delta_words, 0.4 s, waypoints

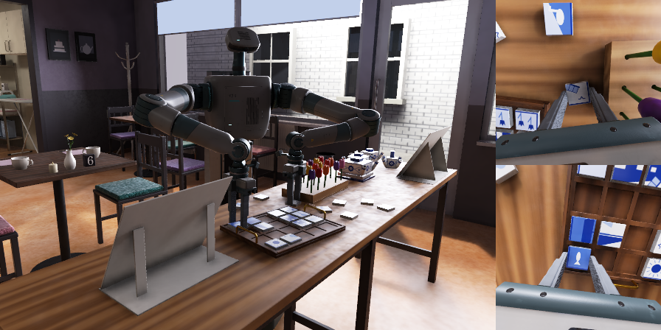R -29 501 1261, -1 100 0, 65 1 -76, 51. L 201 519 1557, 0 100 0, 55 0 83, 51. Base. Camera 1276, 0 23 97, 100 -1 0

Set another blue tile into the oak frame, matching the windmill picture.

R left 3 up 6 away 1 tipaway 1 tipleft 1 close 9 L right 1 near 1 tipaway 0 close 9 B500500500
